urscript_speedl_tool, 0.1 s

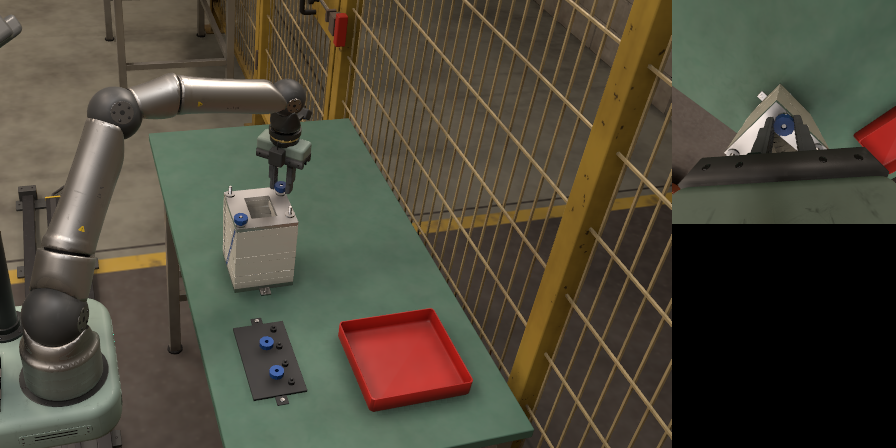R -19 1074 1518, 0 100 0, 92 0 -38, 27. Base. Camera 1281, 6 61 79, 100 -10 0

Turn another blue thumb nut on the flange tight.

speedl(in_tool([0.001, 0.001, -0.005, 0.00, 0.00, -0.36]), a=5)
rq_move(165)
set_base([0.000, 0.000, 0.00])
